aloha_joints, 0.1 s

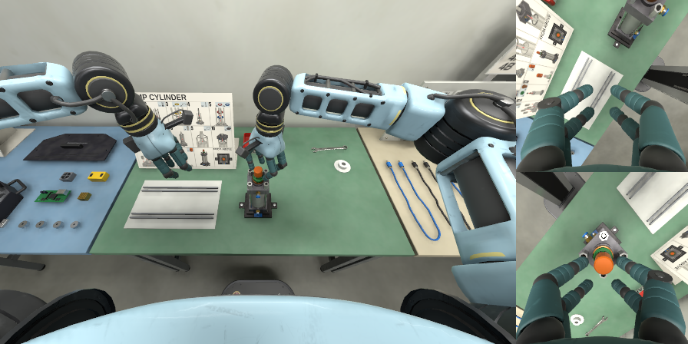R joints 94 23 -90 99 98 -88 30, 424 -14 224, -6 6 -100, 70 71 0, 36, tips 19 -25 130, 19 27 131, -19 22 130, -19 -21 130. L joints 132 61 -123 124 -71 75 -95, 402 201 265, 7 -13 -99, -87 -49 0, 23, tips 18 19 131, 19 -20 131, -19 -19 131, -19 19 131. Torso joints 780. Base. Head 0 54. Camera 127 1 620, 58 0 -81, 0 -100 0
[2.307, 1.070, -2.152, 2.171, -1.237, 1.317, -1.654, 0.20, 0.018, 0.019, 0.131, 0.019, -0.020, 0.131, -0.019, -0.019, 0.131, -0.019, 0.019, 0.131, 1.642, 0.402, -1.571, 1.726, 1.711, -1.540, 0.529, 0.32, 0.019, -0.025, 0.130, 0.019, 0.027, 0.131, -0.019, 0.022, 0.130, -0.019, -0.021, 0.130, 0.780, 0.000, 0.000, 0.000, 0.000, 0.948]

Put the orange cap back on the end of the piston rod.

[2.307, 1.070, -2.152, 2.171, -1.238, 1.316, -1.654, 0.21, 0.018, 0.019, 0.131, 0.019, -0.020, 0.131, -0.019, -0.019, 0.131, -0.019, 0.019, 0.131, 1.643, 0.402, -1.570, 1.725, 1.712, -1.541, 0.529, 0.33, 0.019, -0.026, 0.130, 0.019, 0.027, 0.131, -0.019, 0.025, 0.131, -0.019, -0.025, 0.131, 0.780, 0.000, 0.000, 0.000, 0.000, 0.947]
